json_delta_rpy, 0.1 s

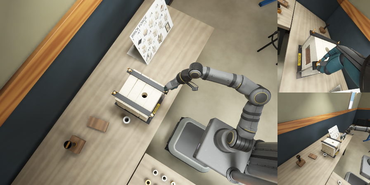R 516 -62 263, 0 0 -100, 68 73 0, 9, tips 13 24 104, 13 56 105, 6 36 63. Base. Camera 522 282 1243, 14 -23 -96, -86 -51 0

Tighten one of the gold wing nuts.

{"arm": {"position": {"x": 1.1, "y": 0.4, "z": 0.4}, "rotation": {"roll": 0.0, "pitch": 0.0, "yaw": 4.0}, "grip": 0.13}}
